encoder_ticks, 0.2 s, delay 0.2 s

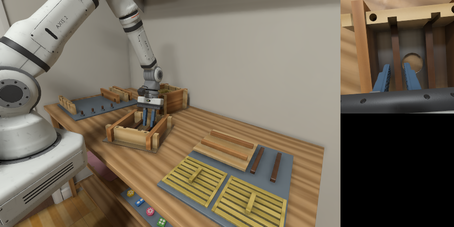R joints 21 39 113 -10 43 -15, 449 -177 58, -29 -2 -96, -4 100 0, 26. Torso joints 546. Base. Camera -182 -507 413, 87 31 -39, 35 -94 2
2286,2493,3339,1935,2542,1879,26,546,0,0,2048

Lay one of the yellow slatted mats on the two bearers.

2344,2373,3349,1944,2637,1819,26,546,0,0,2048
